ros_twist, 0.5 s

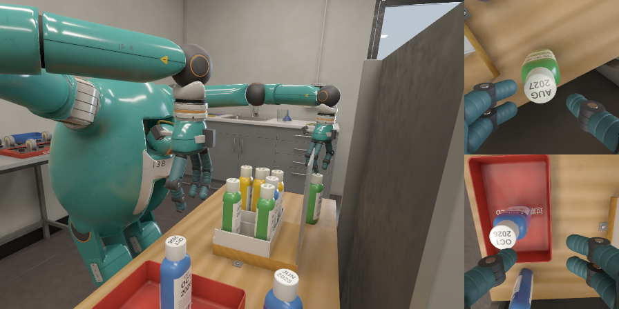R 390 -291 244, 0 0 -100, 1 100 0, 46, tips 0 -32 145, 12 31 147, -12 31 146. L 616 206 207, 0 0 -100, 55 84 0, 46, tips 0 32 146, 12 -31 147, -12 -31 147. Base. Camera 610 -700 441, -31 92 -23, 94 33 5

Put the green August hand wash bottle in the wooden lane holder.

right_twist: {linear: {x: 0.000, y: 0.000, z: 0.000}, angular: {x: 0.00, y: 0.00, z: 0.00}}
right_gripper: {position: 0.046}
right_thumb: {thumb_x: 0.000, thumb_y: 0.000, thumb_z: 0.000}
right_index: {index_x: 0.000, index_y: 0.000, index_z: 0.000}
right_middle: {middle_x: 0.000, middle_y: 0.000, middle_z: 0.000}
left_twist: {linear: {x: -0.001, y: 0.003, z: -0.026}, angular: {x: -0.01, y: -0.01, z: -0.02}}
left_gripper: {position: 0.040}
left_thumb: {thumb_x: 0.000, thumb_y: -0.010, thumb_z: 0.000}
left_index: {index_x: 0.000, index_y: 0.009, index_z: 0.000}
left_middle: {middle_x: 0.000, middle_y: 0.008, middle_z: 0.000}
cmd_vel: {linear: {x: 0.000, y: 0.000}, angular: {z: 0.000}}
